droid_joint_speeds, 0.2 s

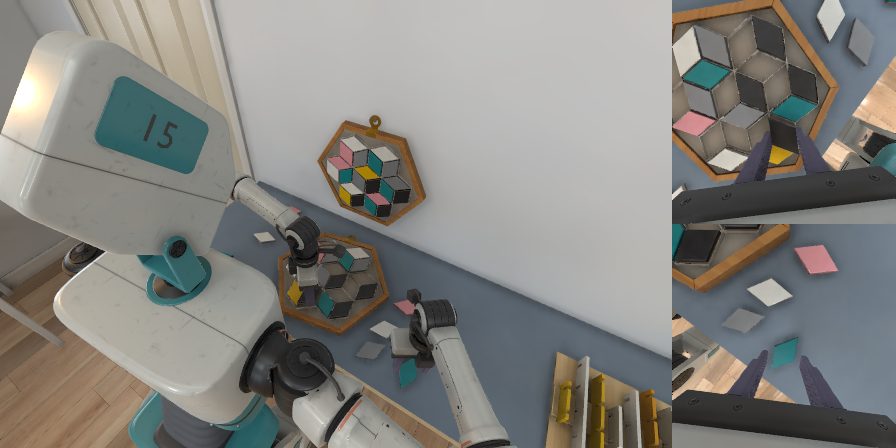R joints 78 105 -83 138 -91 85 6, 252 -400 47, 0 0 -100, 45 -89 0, 59. L joints 96 -1 -96 101 -85 83 46, 317 -82 55, 0 0 -100, -82 -57 0, 43. Torso joints 313. Base. Camera -75 -358 834, 62 31 -72, 45 -89 0

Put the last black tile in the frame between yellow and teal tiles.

[-0.16, -0.07, -0.17, -0.01, -0.23, -0.24, 0.16, 0.54, -0.06, -0.03, -0.06, -0.01, -0.07, -0.05, 0.01, 0.74, 0.000, 0.000, 0.000, 0.00]
